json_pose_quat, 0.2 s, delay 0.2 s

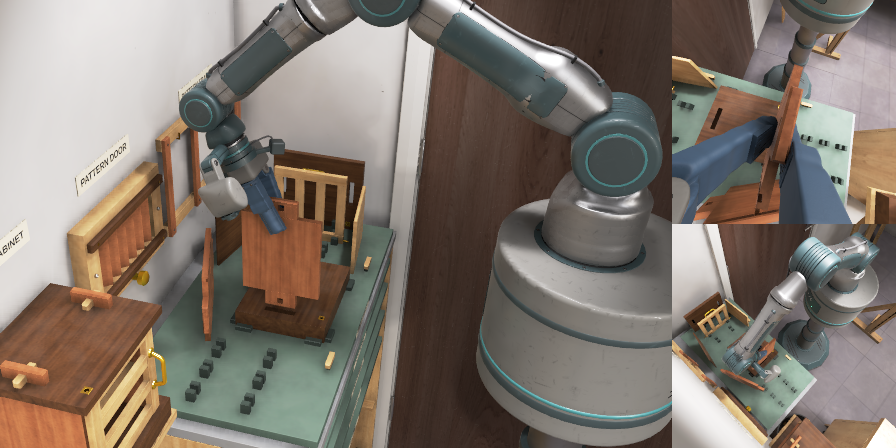R 525 203 252, -45 -21 -87, -41 91 -1, 10. Base. Camera -259 1067 967, 51 -68 -52, -78 -62 5
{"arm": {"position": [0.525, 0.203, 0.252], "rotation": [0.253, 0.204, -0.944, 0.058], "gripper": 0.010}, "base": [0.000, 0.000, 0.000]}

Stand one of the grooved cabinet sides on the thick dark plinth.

{"arm": {"position": [0.526, 0.204, 0.246], "rotation": [0.257, 0.204, -0.943, 0.059], "gripper": 0.000}}
